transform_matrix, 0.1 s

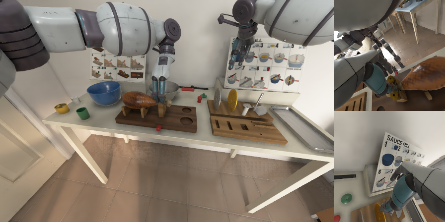R 889 -370 241, -1 -1 -100, 64 -77 0, 59, tips 21 4 153, 21 112 155, 9 54 93. L 709 25 150, 1 0 -100, 100 -9 1, 33, tips 21 -31 153, 34 -85 155, 9 -85 154. Base. Head 0 36. Camera 266 -1 392, 80 0 -59, 0 -100 0
right matrix: 0.772 0.636 -0.007 0.889 0.636 -0.772 -0.009 -0.370 -0.012 0.002 -1.000 0.241; gripper: 0.059; thumb: 0.021 0.004 0.153; index: 0.021 0.112 0.155; middle: 0.009 0.054 0.093
left matrix: 0.095 0.995 0.010 0.709 0.996 -0.095 -0.001 0.025 0.000 0.010 -1.000 0.150; gripper: 0.033; thumb: 0.021 -0.031 0.153; index: 0.034 -0.085 0.155; middle: 0.009 -0.085 0.154
base: 0.000 0.000 0.000
head: 0.000 0.637

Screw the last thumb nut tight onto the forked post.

right matrix: 0.771 0.636 -0.007 0.889 0.636 -0.772 -0.011 -0.369 -0.012 0.004 -1.000 0.242; thumb: 0.022 0.004 0.153; middle: 0.009 0.054 0.092
left matrix: -0.400 0.917 0.011 0.709 0.917 0.400 -0.005 0.028 -0.009 0.008 -1.000 0.156; gripper: 0.034
head: 0.001 0.637
